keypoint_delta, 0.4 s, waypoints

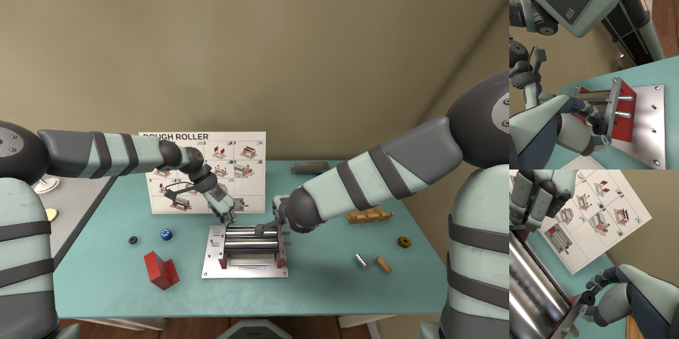R 73 502 289, 0 100 0, -9 0 100, 25, tips 12 20 104, 21 58 105, 5 58 105, -9 36 47. L -94 503 288, 0 100 0, -82 0 57, 26, tips 12 -20 104, 20 -58 106, 5 -59 105, -9 -36 47. Base. Camera 1481, 0 72 70, 100 0 0

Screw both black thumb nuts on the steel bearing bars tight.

R502501500533500512467500489t500499500i500502500m500502500r500498506 L503500498487499469511500535t500501500i500498499m500500501r500501505 B500500500
